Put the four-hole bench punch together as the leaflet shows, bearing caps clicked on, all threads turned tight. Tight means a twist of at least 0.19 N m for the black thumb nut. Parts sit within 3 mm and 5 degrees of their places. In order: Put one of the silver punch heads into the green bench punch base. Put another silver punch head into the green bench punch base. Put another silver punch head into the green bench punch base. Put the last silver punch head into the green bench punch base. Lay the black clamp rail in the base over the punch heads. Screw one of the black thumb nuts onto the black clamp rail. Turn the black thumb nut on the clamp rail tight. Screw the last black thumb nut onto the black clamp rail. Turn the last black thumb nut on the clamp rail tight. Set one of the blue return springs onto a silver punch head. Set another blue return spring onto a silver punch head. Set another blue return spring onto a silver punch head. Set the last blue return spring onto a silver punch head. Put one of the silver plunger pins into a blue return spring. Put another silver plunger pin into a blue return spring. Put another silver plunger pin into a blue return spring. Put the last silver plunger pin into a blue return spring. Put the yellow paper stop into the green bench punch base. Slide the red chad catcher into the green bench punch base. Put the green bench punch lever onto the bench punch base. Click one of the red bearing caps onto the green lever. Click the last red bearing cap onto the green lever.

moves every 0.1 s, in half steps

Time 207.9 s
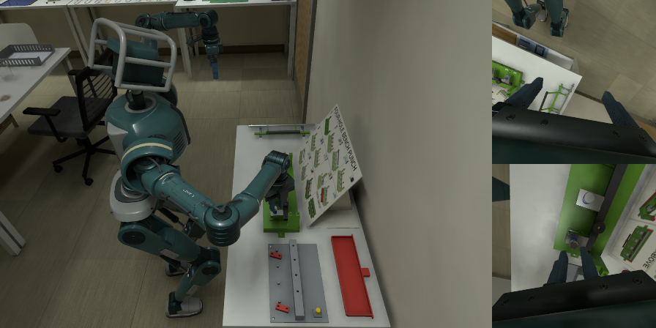C542 R515726441500600500588500547024e475666378 L457664579500600501482499598110e390624608

R525468418
R528488408e456496462
R529506403e458500466
R529516403e463504473
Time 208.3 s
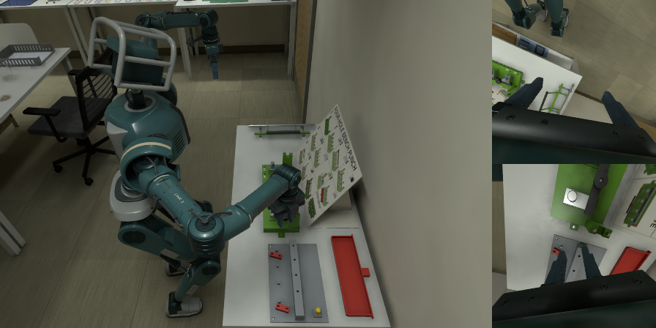C542 R521724421500600501588500547029e466665370 L457664578500600501482499598110e390624608

R529520403e467508477
R529518403e473508482
R528518402e478506486
R529520400498498499500e481506488
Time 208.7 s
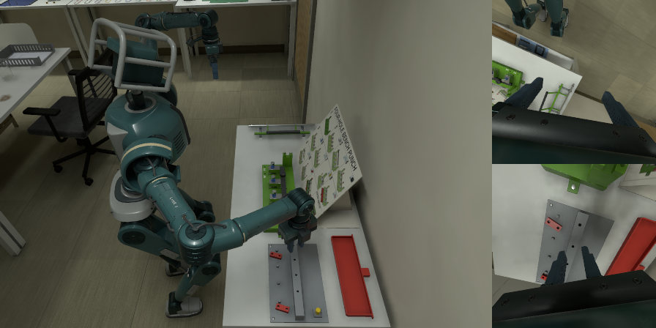C542 R528728399500600501588500548029e460667366 L457664578500600501482499598110e390624608

R531520402e490506494
R529520403e498504499
R529518403
R529518403
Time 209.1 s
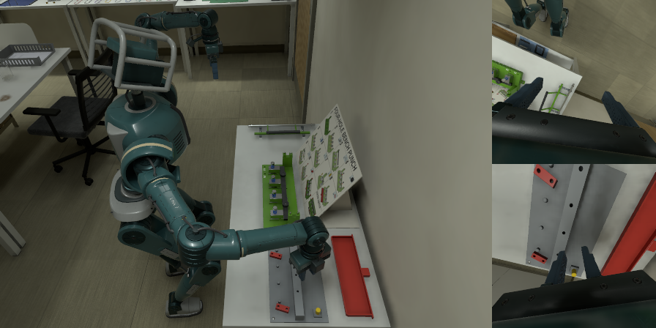C542 R534732378500600501588499548029e460668366 L457664578500600501482499598110e390624608

R528518405
R527518412
R521512433
R514508459
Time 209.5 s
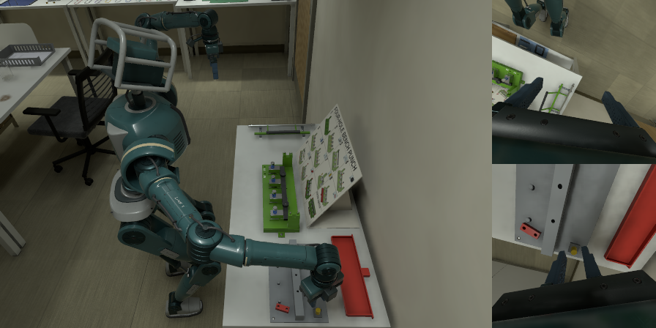C542 R539735361501600501588499548029e464670369 L457664578500600501482499598110e390624608

R509504478
R505502491
hold
R500500500
hold
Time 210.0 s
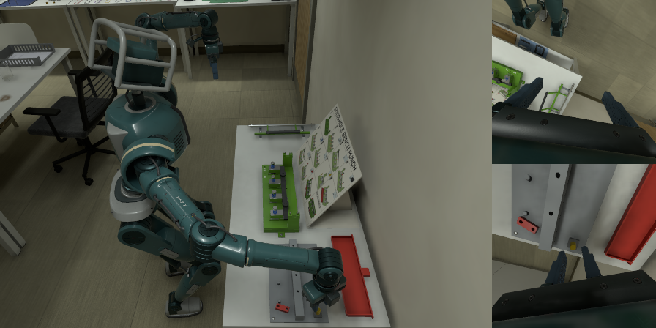C542 R540736359501600500588499548029e466671370 L457664579500600501482499598110e390624608

hold
R498520499502500501500
R497538497
R498542499
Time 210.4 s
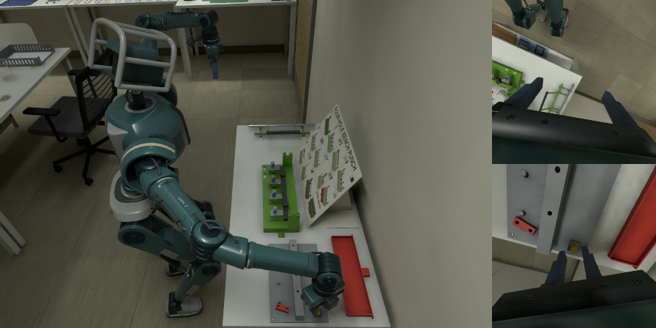C542 R540741359500600501588499548029e466672371 L457664578500600501482499598110e390624608

R500534500
R500522500
R500512500
hold
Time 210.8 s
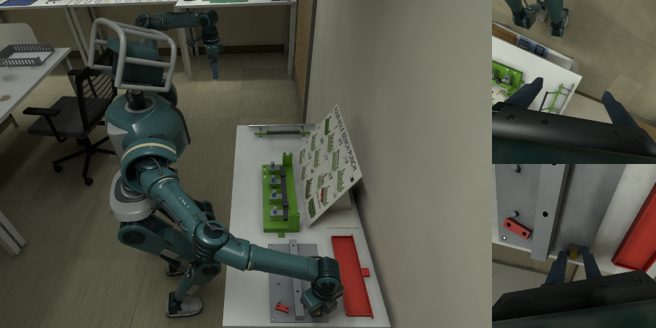C542 R540746359500600501588499548029e467674371 L457664578500600501482499598110e390624608

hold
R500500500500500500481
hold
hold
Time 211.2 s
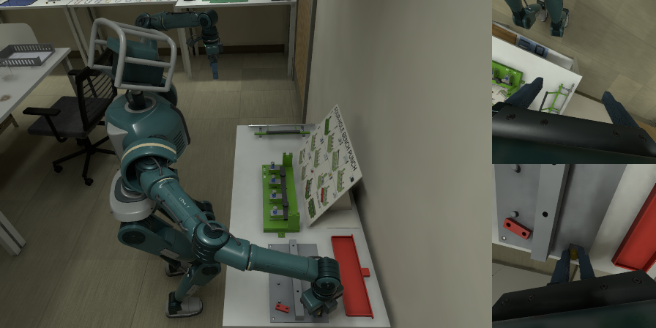C542 R540746359500600501588499548013e467674371 L457664579500600501482499598110e390624608

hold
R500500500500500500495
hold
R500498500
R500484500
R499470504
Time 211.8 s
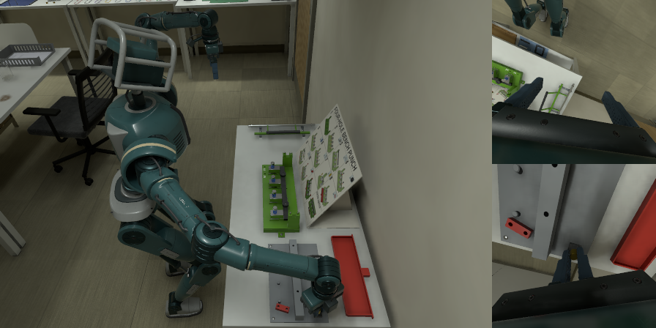C542 R540743359500600501588499548013e467674371 L457664578500600501482499598110e390624608

R493456532
R488450564
R483452586500502500504
R479462596
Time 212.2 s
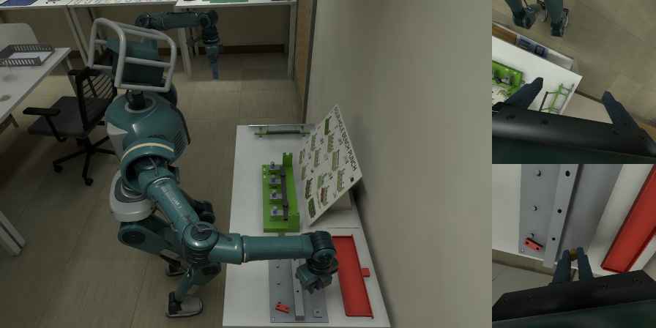C542 R537733373501600501588499548013e462670367 L457664579500600501482499598110e390624608

R480468602e491484495 Le500500500
R480470602
R481472603
R480472602
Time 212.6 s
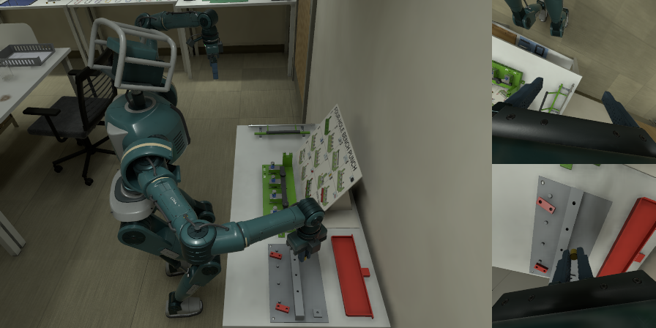C542 R532727395501600500588499547013e461667367 L457664579500600501482499598110e390624608

R480470602
R480470602
R480472602e527482521
R481472600e533482526
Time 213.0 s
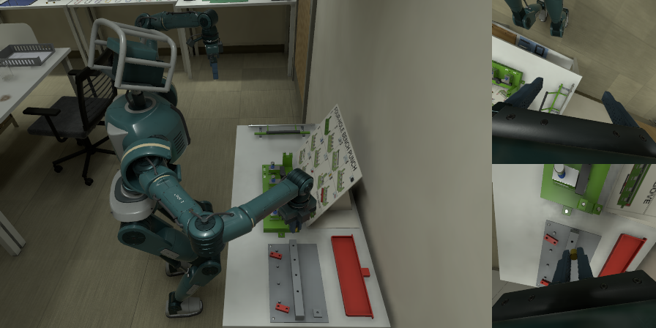C542 R527720418501600500588499547013e466665371 L457664578500600501482499598110e390624608

R481472600
R478478603
R480488602
R480498605
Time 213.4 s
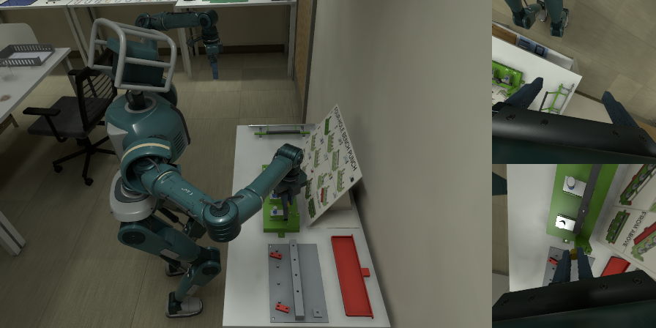C542 R523716440500600500588500547013e475663379 L457664579500600501482499598110e390624608

R480504605e546492554
R480506605e546490562
R480508605e544494565
R480508605e543498572
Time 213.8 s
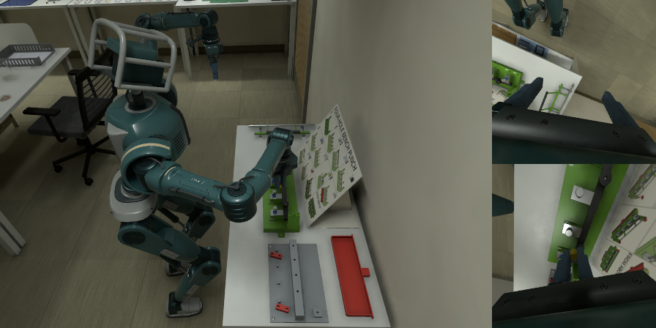C542 R518718463500600500588500548013e485661392 L457664579500600501482499598110e390624608

R480506605e540498578
R480506605e537498586
R478508606
R478508603
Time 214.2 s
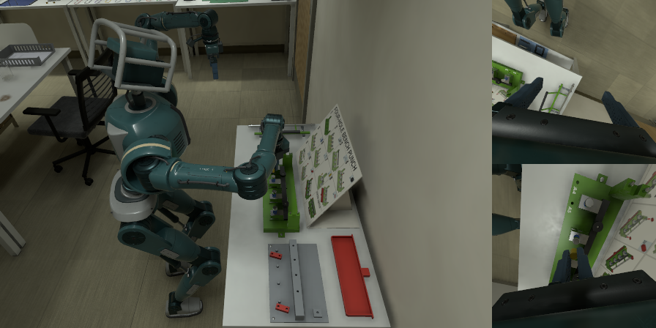C542 R513719486500600500588500547013e494661411 L457664579500600501482499598110e390624608

R480508605
R481512600
R482530593
R482552580
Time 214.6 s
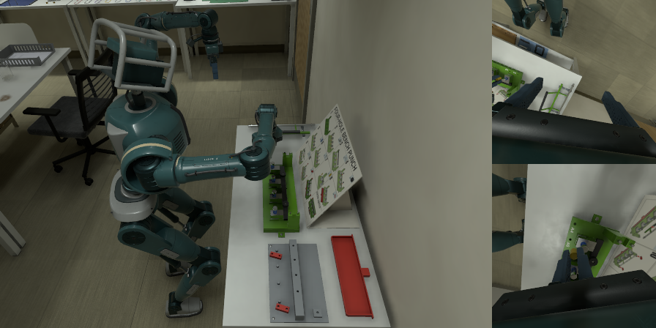C542 R509725508500600500588500547013e497663431 L457664579500600501482499598110e390624608

R487566558500498500500
R494566534
R498552517
R500532506
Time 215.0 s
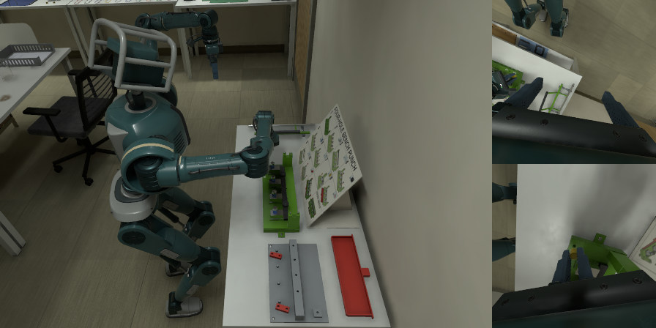C542 R508737515500600500588500548013e497670441 L457664579500600501482499598110e390624608

R500518500
R500510500
R500506500
hold
